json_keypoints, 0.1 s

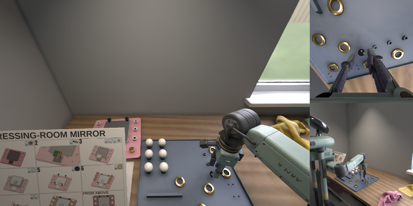R 500 -240 61, 0 0 -100, 95 -31 0, 33. Base. Camera 244 0 548, 83 0 -56, 0 -100 0
{"arm": {"points": [500.0, -240.2, 180.7, 474.7, -231.8, 60.7, 525.0, -248.2, 60.6]}, "base": [0.0, 0.0, 0.000]}

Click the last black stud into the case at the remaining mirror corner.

{"arm": {"points": [501.0, -240.1, 170.7, 475.7, -231.8, 50.7, 526.0, -248.2, 50.6]}, "base": [-0.1, -0.1, 0.000]}
